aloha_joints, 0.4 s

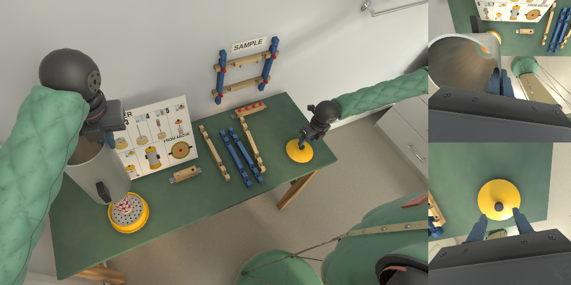R joints 50 69 -91 125 -125 68 -104, 486 -342 95, 0 0 -100, -23 -97 0, 56. L joints 71 66 -58 118 91 -106 25, 657 382 524, 0 -1 -100, -43 -90 1, 4. Torso joints 903. Base. Camera 279 400 1051, 39 -36 -85, -60 -80 6
[1.247, 1.154, -1.010, 2.060, 1.581, -1.858, 0.429, 0.03, 0.881, 1.212, -1.585, 2.189, -2.187, 1.190, -1.811, 0.50, 0.903, 0.000, 0.000, 0.000]

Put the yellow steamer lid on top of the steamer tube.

[1.254, 1.150, -1.013, 2.065, 1.572, -1.871, 0.435, 0.00, 0.877, 1.208, -1.587, 2.186, -2.194, 1.189, -1.808, 0.50, 0.903, 0.000, 0.000, 0.000]
